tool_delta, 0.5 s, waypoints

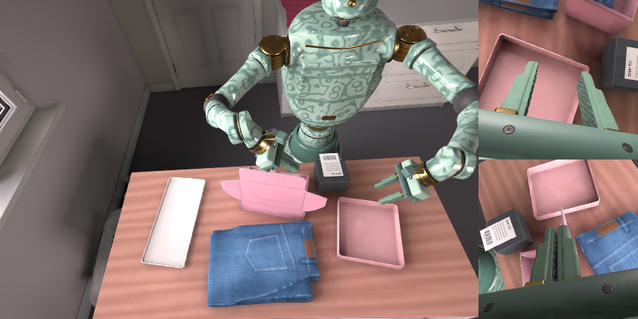R 97 676 453, 69 71 -16, -24 1 -97, 2. L 369 794 419, -60 80 4, 6 -1 100, 43. Base. Camera 1038, -8 81 59, 100 9 0

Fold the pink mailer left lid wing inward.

R500500500500500500504 L615496571489486516498 B500500500
